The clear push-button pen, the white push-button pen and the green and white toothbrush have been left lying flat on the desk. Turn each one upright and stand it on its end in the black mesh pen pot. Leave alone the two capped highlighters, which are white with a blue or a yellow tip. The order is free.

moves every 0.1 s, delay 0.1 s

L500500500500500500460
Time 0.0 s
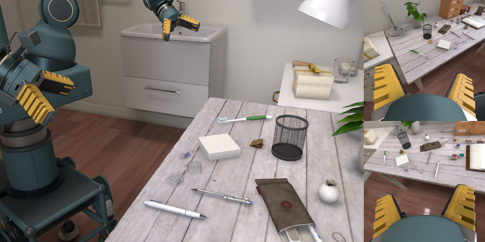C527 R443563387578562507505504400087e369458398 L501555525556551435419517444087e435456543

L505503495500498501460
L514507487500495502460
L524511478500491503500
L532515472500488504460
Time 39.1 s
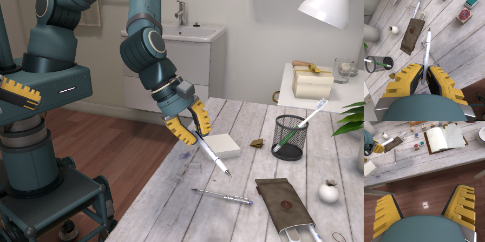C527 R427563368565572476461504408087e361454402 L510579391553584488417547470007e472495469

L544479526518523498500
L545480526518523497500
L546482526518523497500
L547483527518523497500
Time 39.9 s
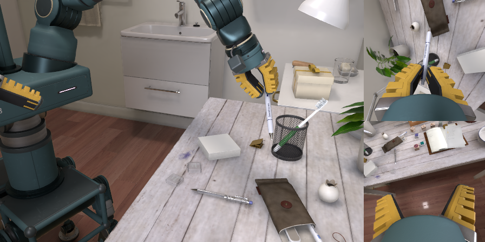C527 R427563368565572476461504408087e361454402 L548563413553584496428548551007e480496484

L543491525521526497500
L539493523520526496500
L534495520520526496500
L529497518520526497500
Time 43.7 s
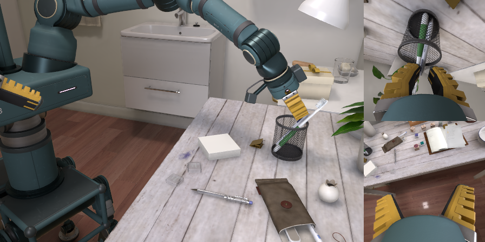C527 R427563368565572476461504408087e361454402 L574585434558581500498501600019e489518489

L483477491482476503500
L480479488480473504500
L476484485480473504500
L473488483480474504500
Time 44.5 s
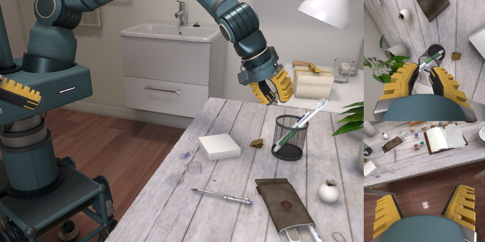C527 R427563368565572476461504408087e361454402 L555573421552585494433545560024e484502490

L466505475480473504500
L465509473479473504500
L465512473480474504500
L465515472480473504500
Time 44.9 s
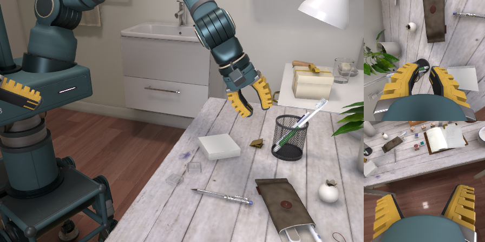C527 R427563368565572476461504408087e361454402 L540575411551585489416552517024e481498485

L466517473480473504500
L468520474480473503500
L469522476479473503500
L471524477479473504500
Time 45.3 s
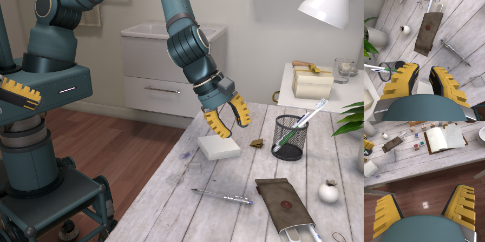C527 R427563368565572476461504408087e361454402 L526583400552584485417546469024e479499478

L475525480480473504500
L477529481480473504500e498519481
L480530484480473503500e499521483
L485531487479473503500
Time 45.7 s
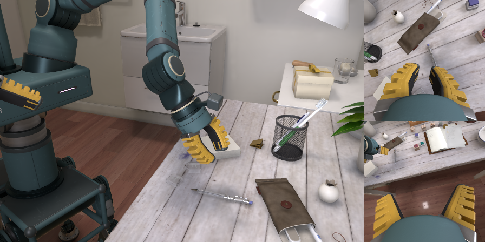C527 R427563368565572476461504408087e361454402 L516594391554582481434528430024e477504469

L489532490480473503500
L494528495483478503500
L496521498487484502500
L499511500492490501500
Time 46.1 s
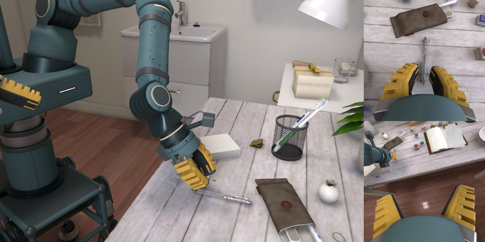C527 R427563368565572476461504408087e361454402 L512606388558579480462504408024e477514464

hold
L500500499
hold
L500502500
L500509500500499499500
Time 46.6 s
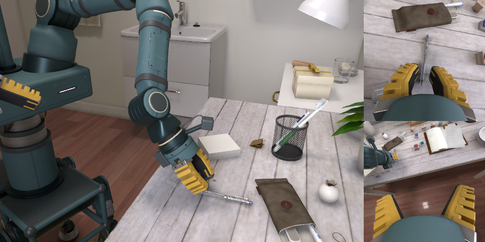C527 R427563368565572476461504408087e361454402 L512608388559578479467500405024e477516463

L499516500
L498516500500499499500
L500510500500499499500
L500505500
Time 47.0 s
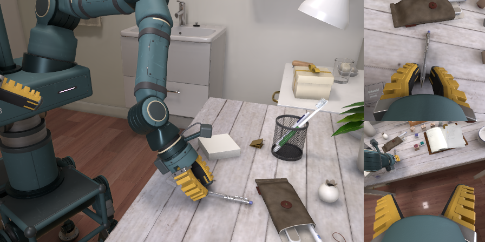C527 R427563368565572476461504408087e361454402 L512613388560578480469500405024e477520461

L500504500500500500497
hold
hold
hold
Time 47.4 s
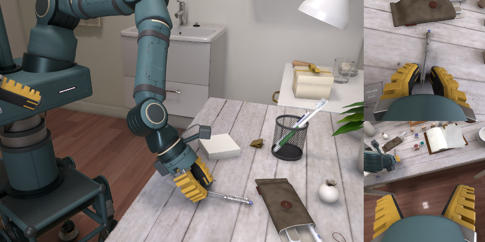C527 R427563368565572476461504408087e361454402 L512613388561577480469500405023e477520461

hold
hold
hold
L500504500500500500490
L500504500500500500490
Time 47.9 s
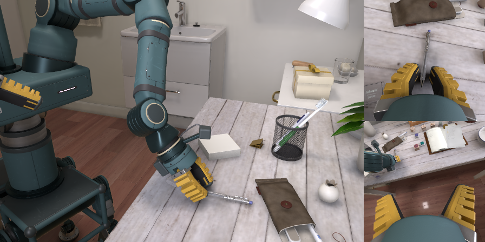C527 R427563368565572476461504408087e361454402 L512613388561577480469500405023e477520461

L500504501500500500492
hold
hold
hold
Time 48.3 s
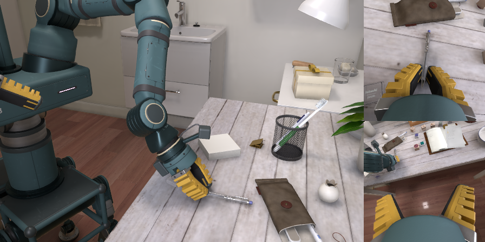C527 R427563368565572476461504408087e361454402 L512613387561576480469500405009e477520461

L500504500501500501497
hold
hold
L500503501500500500505
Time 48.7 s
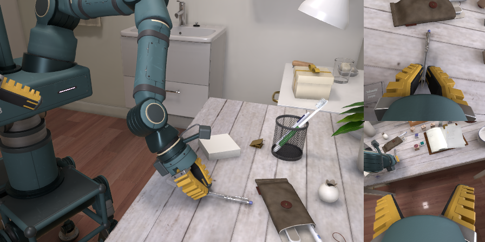C527 R427563368565572476461504408087e361454402 L511613387561577480469500405005e477520461

L500502500
L501500500
L501496500
L501490500
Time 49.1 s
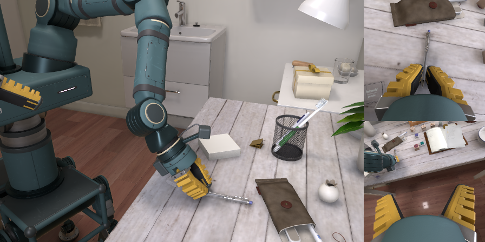C527 R427563368565572476461504408087e361454402 L511613387561577480469500405005e477520461

L500487501
L500490500
L500495500
hold
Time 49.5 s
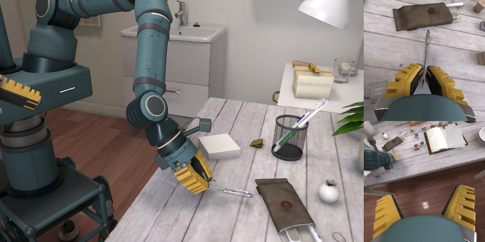C527 R427563368565572476461504408087e361454402 L512608388561577480469500405006e477517462

L500500500
L500499500
L501492500504505499500
L502484501509510498500
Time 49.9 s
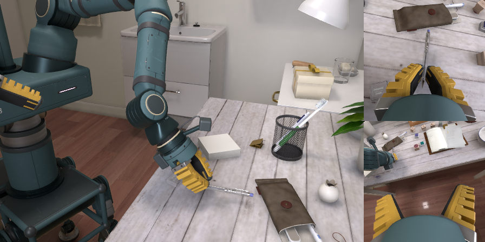C527 R427563368565572476461504408087e361454402 L512608388561577480468501405006e477517462

L506474504514517496500
L510467507517522495500
L516464511519525495500
L515472511516520496500
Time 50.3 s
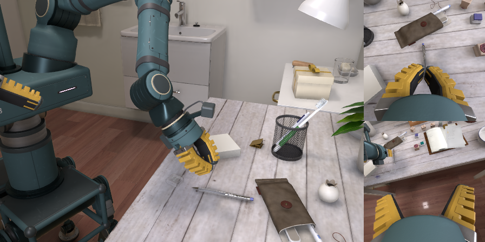C527 R427563368565572476461504408087e361454402 L515596390560577480446522419003e476508465

L510485507509511498500
hold
hold
hold
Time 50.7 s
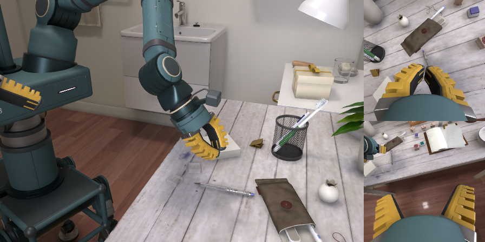C527 R427563368565572476461504408087e361454402 L518591392559578481436532430003e476503468

L497507501496496500518
L495515502492491501500
L494523502488486501500
L494526502485483501500
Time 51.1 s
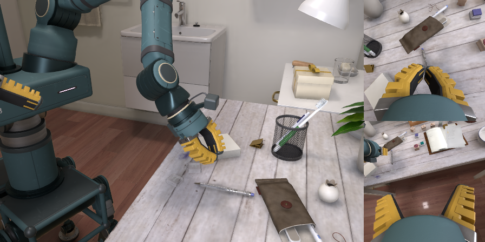C527 R427563368565572476461504408087e361454402 L517595392560577480442526423003e476504468

L493527502484482501500
L495524502484482501500
L498517501487486500500
L499513500490489500500
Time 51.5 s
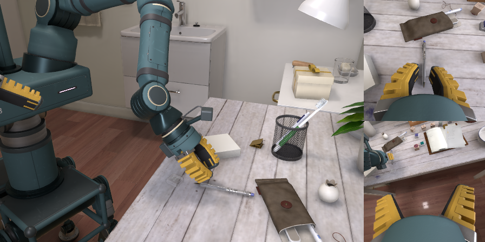C527 R427563368565572476461504408087e361454402 L514605393565573479463506407023e478512466

L500506500495494500500
L500502500
hold
hold
L500509500500499500500
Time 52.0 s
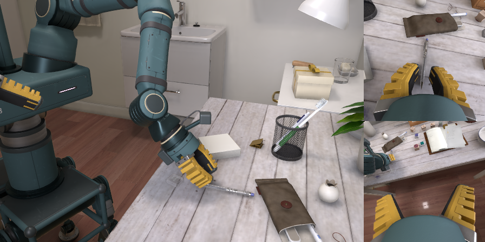C527 R427563368565572476461504408087e361454402 L514607393566572479470500405023e478515465

L500517500499498500500
L499518500
L500510500500499500500
L500504500
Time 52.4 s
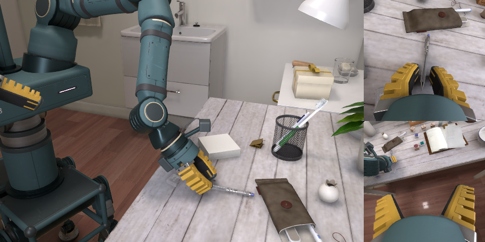C527 R427563368565572476461504408087e361454402 L514613393567572480472499404023e478519464

hold
hold
L500504500500500501490
L500504500500500501490
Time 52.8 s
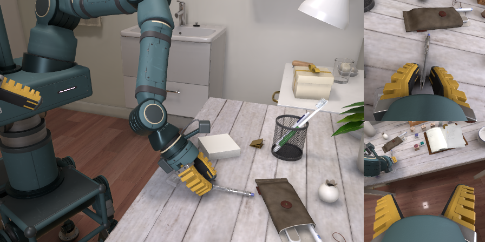C527 R427563368565572476461504408087e361454402 L514613393567572481472500404023e478520464

L500504500500500500490
hold
L499504500500500501491
L499504500500500501493
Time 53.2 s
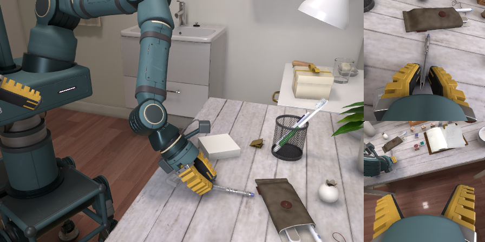C527 R427563368565572476461504408087e361454402 L514613393567571480472500404017e478520464

hold
L499504500500501500497
L499504500500500500497
L500505500500500501500
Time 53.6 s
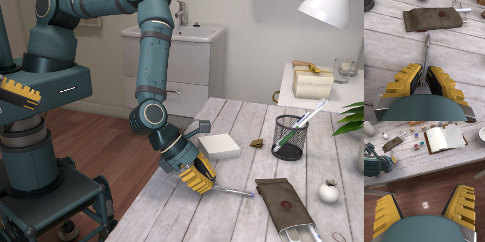C527 R427563368565572476461504408087e361454402 L514613393567571480472500404007e478520464

hold
hold
hold
L499503500
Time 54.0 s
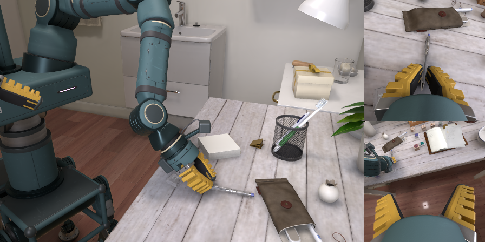C527 R427563368565572476461504408087e361454402 L514613393567572480472499404006e478520464

L499502500
L499499500
L499496500
L500490500
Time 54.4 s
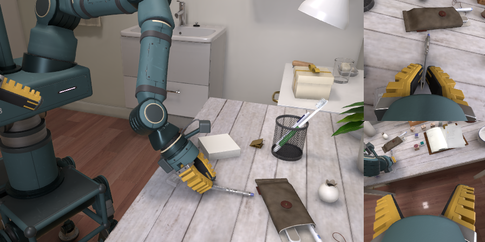C527 R427563368565572476461504408087e361454402 L514612393567572480472500404007e478519464

L501486500
L500489500
hold
hold
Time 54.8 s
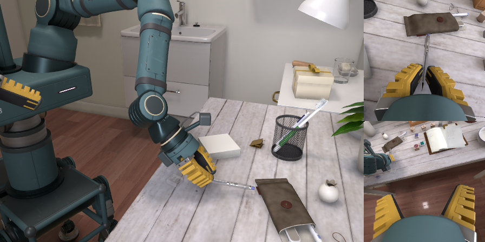C527 R427563368565572476461504408087e361454402 L514608393566572480472499404007e478516465

hold
L501496500503503499500
L501489501506507498500
L504477503512515497500
L507469506517522495500
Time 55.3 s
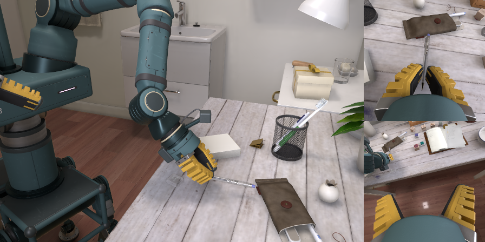C527 R427563368565572476461504408087e361454402 L515605393566572480465506406007e478514465

L511465509520525495500
L515465513521525495500
L519467516520525495500
L523468519520526494500
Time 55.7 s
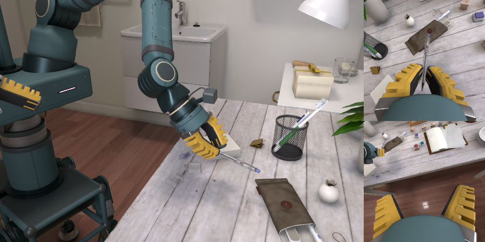C527 R427563368565572476461504408087e361454402 L520591398564573477437533429007e476501470

L526470522521526494500
L527471523521526495500
L529474524520525495500
L531475526520526494500
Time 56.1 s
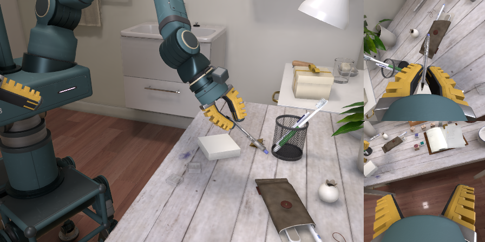C527 R427563368565572476461504408087e361454402 L530578407561576476421553469007e474490478

L532477527521526494500
L533478527521526494500
L532481525520526495500
L533483526521526494500
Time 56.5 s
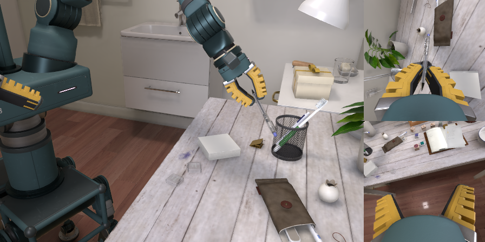C527 R427563368565572476461504408087e361454402 L543569418558578476423562515007e475486487

L531486526521526494500
L529488524521526494500
L527490522521526494500
L525492520521526494500
